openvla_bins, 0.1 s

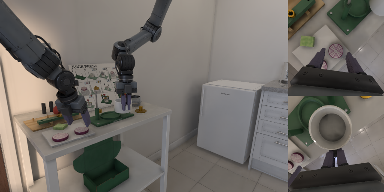R -85 53 816, -2 97 24, 94 -6 33, 14. L -265 104 704, 6 78 62, 99 5 -16, 67. Base. Camera 334, 1 -97 -24

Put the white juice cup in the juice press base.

118 130 137 129 105 122 0 128 128 128 128 128 128 182 128 128 128
